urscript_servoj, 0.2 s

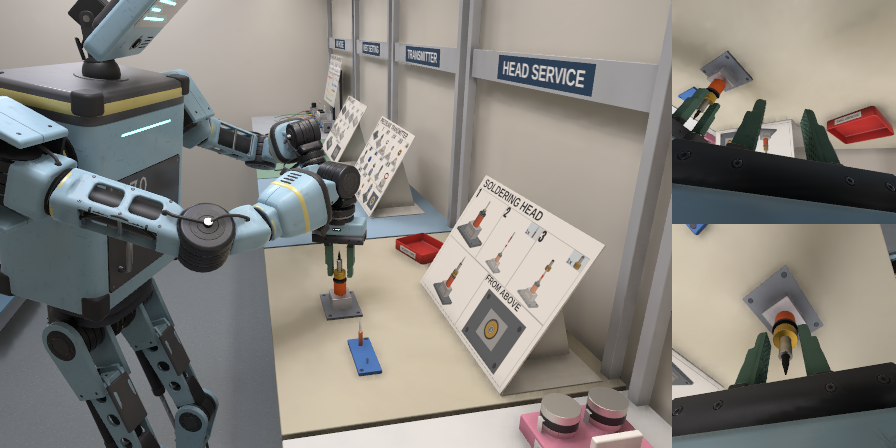R joints 74 -9 -62 60 -130 101 147, 491 74 90, 0 0 -100, -100 -2 0, 33. L joints 42 58 -29 128 -116 85 -149, 421 264 159, 38 -26 -89, 35 93 -12, 41. Torso joints 506. Base. Camera 741 -915 592, -24 90 -36, 97 24 -3
servoj([1.2882, -0.1570, -1.0813, 1.0534, -2.2605, 1.7709, 2.5662]) # right
rq_move(179) # right
servoj([0.7392, 1.0040, -0.5147, 2.2308, -2.0308, 1.4850, -2.5958]) # left
rq_move(159) # left
set_torso([0.506])
set_base([0.000, 0.000, 0.0000])

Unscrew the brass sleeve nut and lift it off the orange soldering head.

servoj([1.2863, -0.1578, -1.0770, 1.0557, -2.2651, 1.7745, 2.6058]) # right
set_base([0.000, 0.000, 0.0002])
